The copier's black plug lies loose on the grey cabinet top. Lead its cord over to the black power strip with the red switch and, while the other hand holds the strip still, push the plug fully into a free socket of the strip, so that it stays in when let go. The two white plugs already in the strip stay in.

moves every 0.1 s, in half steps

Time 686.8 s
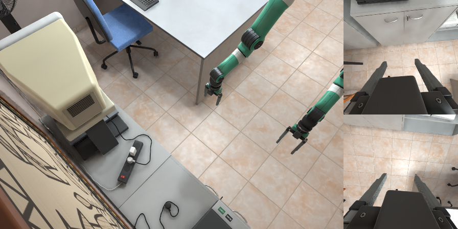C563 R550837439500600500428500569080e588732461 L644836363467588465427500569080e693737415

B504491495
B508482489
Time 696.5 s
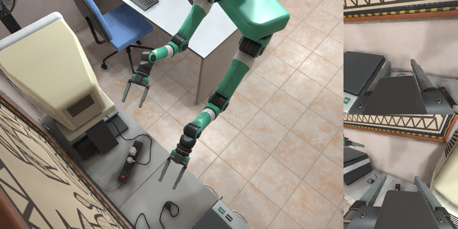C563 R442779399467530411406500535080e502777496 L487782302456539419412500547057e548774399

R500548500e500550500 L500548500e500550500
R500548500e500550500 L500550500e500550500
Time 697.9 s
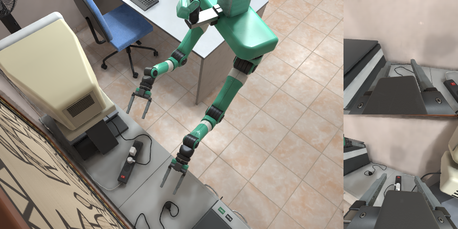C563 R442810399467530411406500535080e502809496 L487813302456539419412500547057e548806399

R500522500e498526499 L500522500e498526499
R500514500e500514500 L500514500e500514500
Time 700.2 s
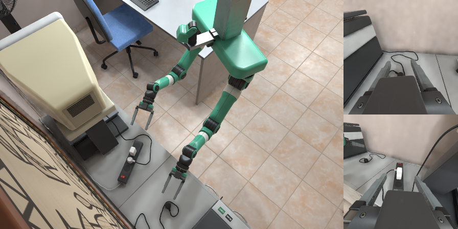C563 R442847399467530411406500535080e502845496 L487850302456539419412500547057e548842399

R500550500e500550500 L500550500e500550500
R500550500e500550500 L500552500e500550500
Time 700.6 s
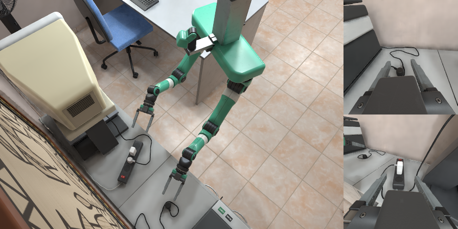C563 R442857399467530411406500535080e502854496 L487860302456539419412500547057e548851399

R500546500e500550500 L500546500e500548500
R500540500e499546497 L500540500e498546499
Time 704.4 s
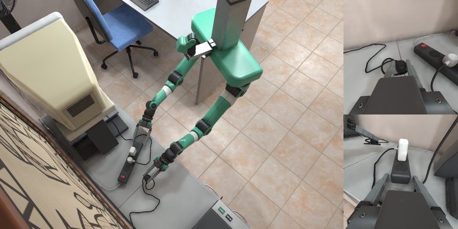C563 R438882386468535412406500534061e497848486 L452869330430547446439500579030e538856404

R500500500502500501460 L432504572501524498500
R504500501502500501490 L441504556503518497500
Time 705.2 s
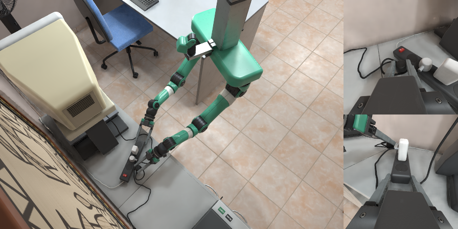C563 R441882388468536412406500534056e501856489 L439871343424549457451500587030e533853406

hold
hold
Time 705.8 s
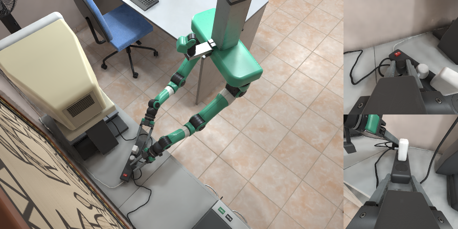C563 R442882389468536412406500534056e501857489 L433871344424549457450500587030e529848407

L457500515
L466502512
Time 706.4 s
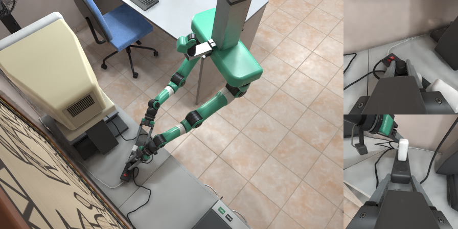C563 R442882389468536412406500534056e501857490 L426871347424549457450500587030e523838407

L501514503
L503520503
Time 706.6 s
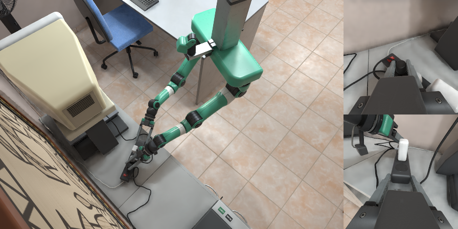C563 R442882388468536412406500534056e501857490 L426871347424548457450500587030e523838407

L504528506
L506532506
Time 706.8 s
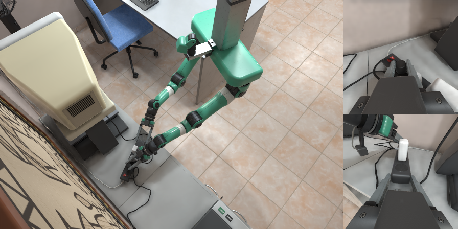C563 R442882388468536412406500534056e501857490 L426871347423547456450500587030e524839407

L506534506
hold
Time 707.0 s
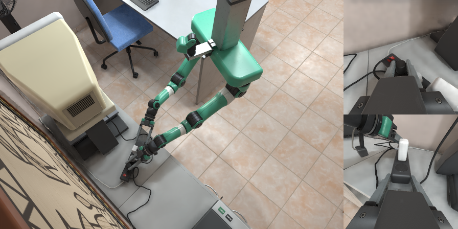C563 R442882388468536412406500534055e501857490 L426871347423547456450500587030e524840408

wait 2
L504522506
L503510503
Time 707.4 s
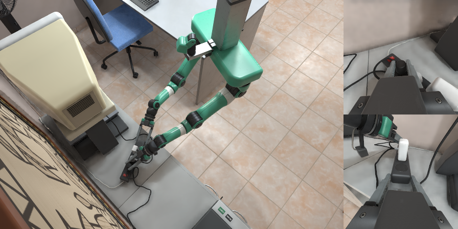C563 R442882388468536412406500534055e501857490 L425871347423547456450500587030e524840408

L501502503
L502496501
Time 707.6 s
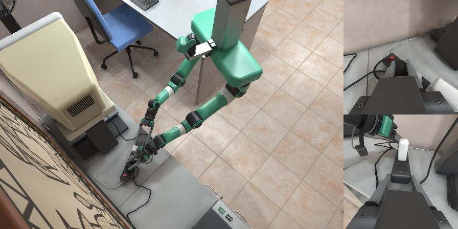C563 R442882388468536412406500534056e501857489 L425871347424548456450500587030e524839407

hold
hold
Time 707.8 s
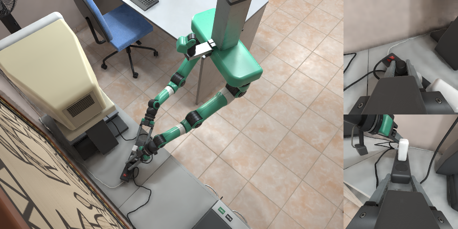C563 R442882389468536412406500534056e501857489 L426871347424549457450500587030e523838407

L500494500500500500500
hold
hold
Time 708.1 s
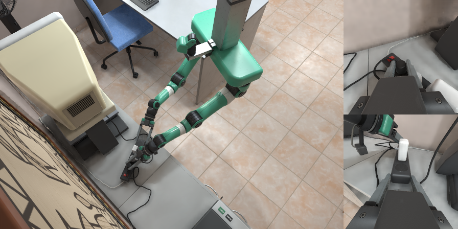C563 R442882389468536412406500534055e501857490 L426871347425550457450500587030e523838407

L498498499
R498500499502500501518 L498502499499500502510
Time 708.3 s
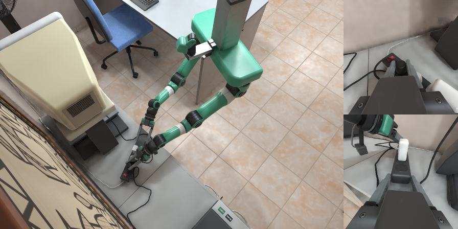C563 R442882389468536412406500534055e501857490 L426871347425550457450500587030e523838407

L498502499499500502508
hold
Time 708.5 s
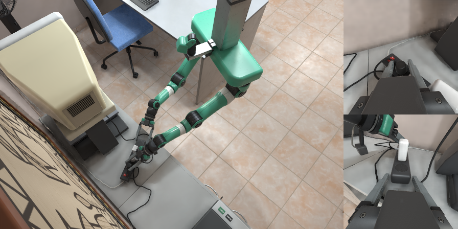C563 R442882389468536412406499534073e501857490 L426871347424549456450500587040e523838407

hold
hold
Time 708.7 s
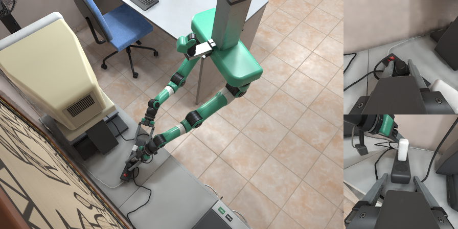C563 R442882389468536412406499534073e501857489 L426871347424549456450500587040e523838407

L500502500
R502494501 L503496499
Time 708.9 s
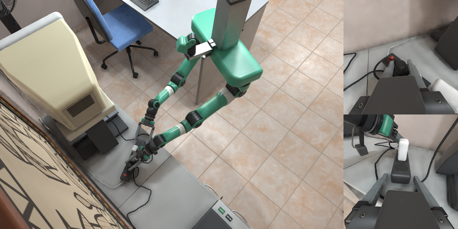C563 R442882389468536412406499534073e501857489 L426871347424549457450500587038e523838407

R506484515498500499500 L512480502499500502500
R511472529497500501500 L525464506496500505500
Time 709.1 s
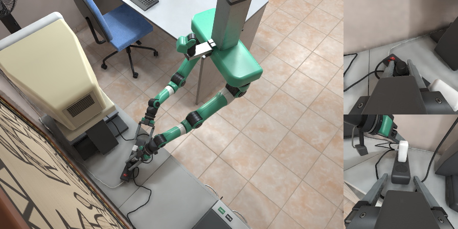C563 R442880390468536412406500534073e501858490 L427869347424548456450500587038e524840407

R516464546495500503500 L544448508492500512500
R520454555491500503500 L559440507489500520500
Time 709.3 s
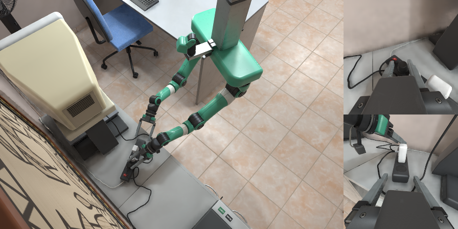C563 R444876394468534412406499534073e503863493 L431864348422544455450500587038e527848409

R521446562488500504500 L573430503484500528500
R525442563484498505500 L579426503481500532500
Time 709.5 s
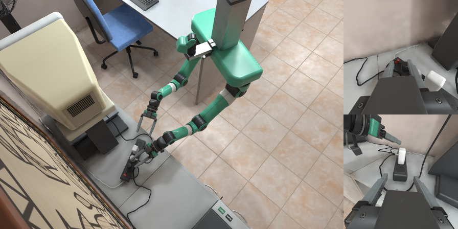C563 R445873399467531411406499534073e505868498 L436859348420537454450500587038e532856410

R520454549486498504500 L565442503485500527500
R510476527 L535470503
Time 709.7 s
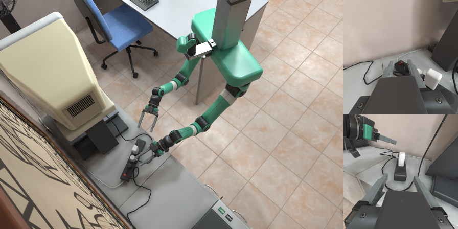C563 R448868404467526409406500534073e507872502 L443853349417527452450500587038e538863411

L509490499
hold
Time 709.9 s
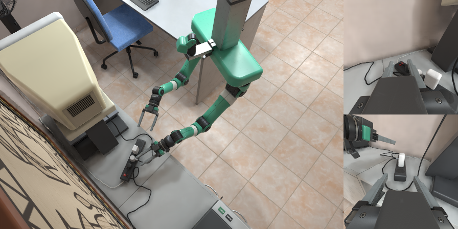C563 R448867405467525409406500534073e508872502 L444852349416525452450500587038e539864412

hold
R502500501
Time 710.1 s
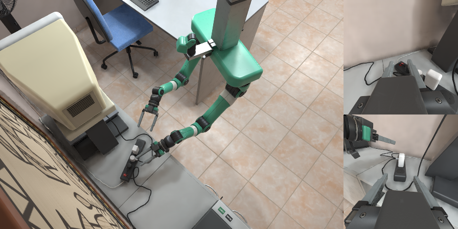C563 R448867405468525409406500533073e508872502 L444852348416525452450500587038e539864412

hold
hold
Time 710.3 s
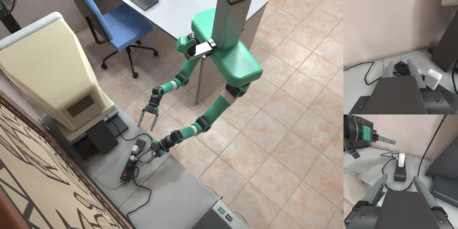C563 R448867405468525409406500533073e508872502 L444852349416525452450500587038e539864412

hold
hold
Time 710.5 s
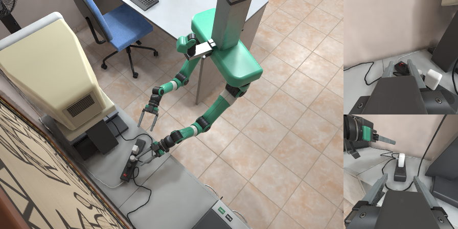C563 R448867405468525409406500533073e508872502 L444852348416525452450500587038e539864412

hold
hold
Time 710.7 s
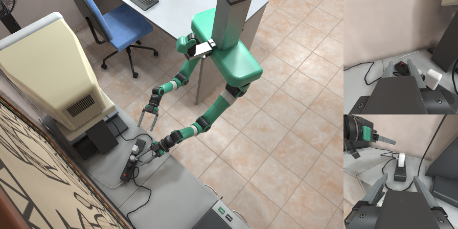C563 R448867405468525409406500533073e508872502 L444852349416525452450500587038e539864412

hold
hold
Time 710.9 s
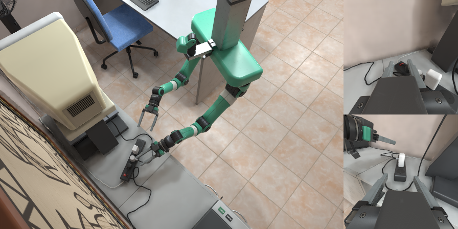C563 R448867405468525409406500533073e508872502 L444852349416525452450500587038e539864412

hold
hold
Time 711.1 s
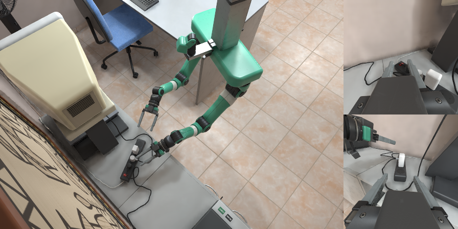C563 R448867405468525409406500533073e508872502 L444852349416525452450500587038e539864412

done
